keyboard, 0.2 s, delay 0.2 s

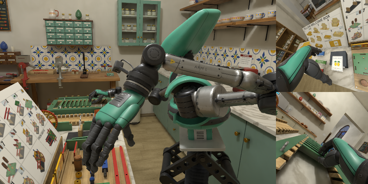R -347 456 1433, -69 71 -15, -68 -71 -17, 6, tips 15 35 124, 23 56 125, 6 56 125, -10 43 56, -22 42 51. L -55 236 387, -1 100 0, 72 0 69, 96, tips 15 12 123, 21 -106 124, 4 -106 125, -13 -107 122, -28 -104 102. Base. Camera 1366, 0 25 97, 100 -2 0

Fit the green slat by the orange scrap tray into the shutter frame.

R> d10 r18 s24 i2 q6 l1 z8 thumb 0 -1 0 index 0 2 0 middle 0 3 0 ring 0 0 4 little 0 -1 2
